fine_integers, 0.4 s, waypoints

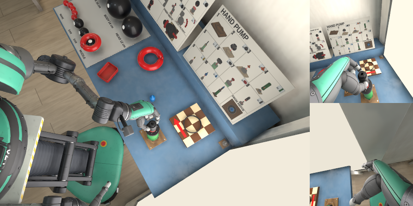R 321 -115 941, 52 55 -65, 21 -82 -53, 96, tips 15 -12 123, 21 106 124, 4 106 125, -13 107 122, -28 104 102. L 449 164 1015, 32 -30 -90, -70 -71 -1, 16, tips 16 -24 124, 16 -66 126, 6 -45 62, -10 -43 56, -22 -42 51. Camera 474 12 1759, -3 30 -95, 100 10 0
32129,-11469,94066,-24172,-569,-7802,9600,1497,-1204,12306,2110,10565,12424,397,10633,12532,-1253,10669,12162,-2811,10438,10222,44915,16422,101496,26949,-11042,6316,1585,1574,-2439,12425,1598,-6579,12574,643,-4467,6234,-1036,-4306,5560,-2192,-4177,5078

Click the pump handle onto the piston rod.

32157,-11456,94076,-24172,-570,-7801,9600,1492,-1200,12307,2112,10562,12425,393,10631,12533,-1256,10666,12164,-2813,10435,10223,44947,16437,101342,27045,-11038,6307,2372,1586,-1822,12439,1628,-7287,12582,643,-4467,6434,-1012,-4254,5574,-2133,-4108,5094
